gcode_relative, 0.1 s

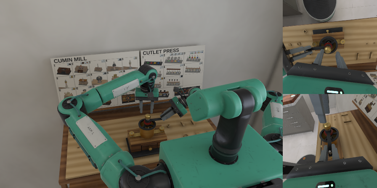R 545 -19 194, 1 82 -58, 100 -1 0, 13. L 548 76 257, -4 2 -100, 31 95 1, 41. Camera -290 343 932, 80 -23 -55, -27 -96 0

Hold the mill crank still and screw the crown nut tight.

T1 G91 G1 X-0.8 Y0.3 Z-0.8 A-0.1 B0.0 C-0.4 S0.0
T2 G91 G1 X2.5 Y6.6 Z1.2 A0.5 B0.7 C9.1 S41.1
